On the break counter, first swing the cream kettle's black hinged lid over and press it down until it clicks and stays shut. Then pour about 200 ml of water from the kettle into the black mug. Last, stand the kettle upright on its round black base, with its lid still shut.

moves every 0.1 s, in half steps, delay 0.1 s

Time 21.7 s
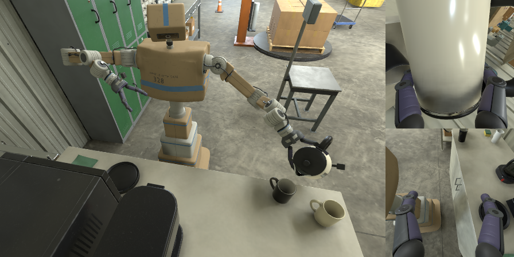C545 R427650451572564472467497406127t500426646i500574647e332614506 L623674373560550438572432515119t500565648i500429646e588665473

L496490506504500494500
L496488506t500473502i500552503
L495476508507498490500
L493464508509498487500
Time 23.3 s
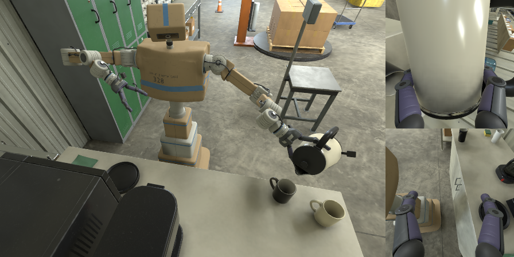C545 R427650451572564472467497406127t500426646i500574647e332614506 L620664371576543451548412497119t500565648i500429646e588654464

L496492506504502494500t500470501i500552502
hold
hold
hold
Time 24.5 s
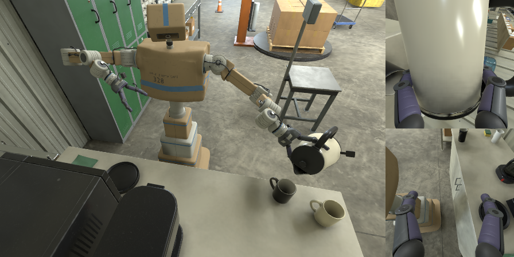C545 R427650451572564472467497406127t500426646i500574647e332614506 L619663371575543450548412496119t500563648i500427645e588654464

hold
hold
hold
L494486506507500490500
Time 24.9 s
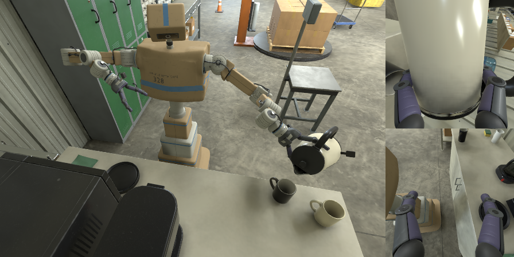C545 R427650451572564472467497406127t500426646i500574647e332614506 L619663371575543450548412496119t500563648i500427645e588654464

L492484503511500487500
L490482501513500485500
L488482501513500485500
L488482501513500485500
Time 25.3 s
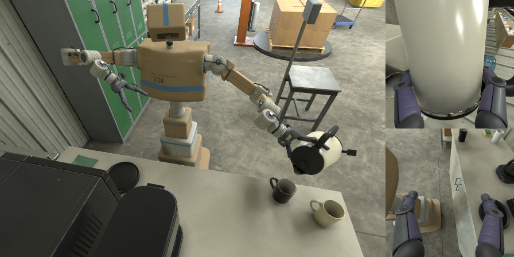C545 R427650451572564472467497406127t500426646i500574647e332614506 L619662370578541452543410492119t500563648i500427645e587653463

L492482501511500485500
L494486504509500489500t500470500i500554502
hold
hold
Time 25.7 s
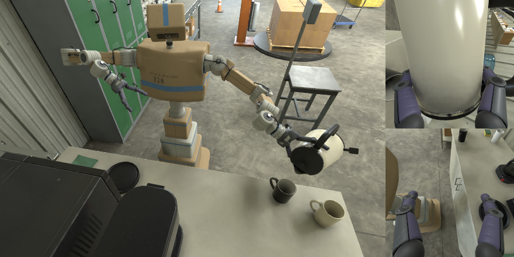C545 R427650451572564472467497406127t500426646i500574647e332614506 L618661370580539454538408488119t500563648i500427645e587650461

hold
hold
hold
hold
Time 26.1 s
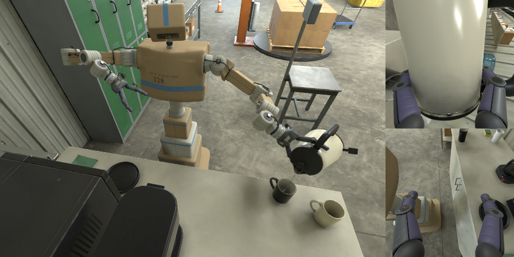C545 R427650451572564472467497406127t500426646i500574647e332614506 L618661370580539454538408488119t500562648i500426645e586650461

hold
hold
hold
hold
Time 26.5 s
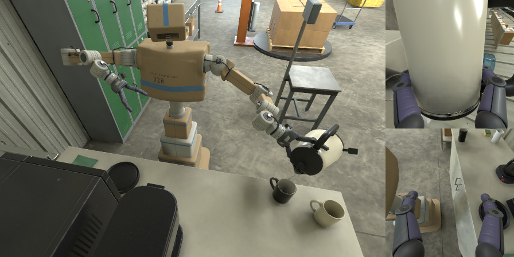C545 R427650451572564472467497406127t500426646i500574647e332614506 L618661370580539454538408488119t500562648i500426645e586650461

hold
hold
hold
hold
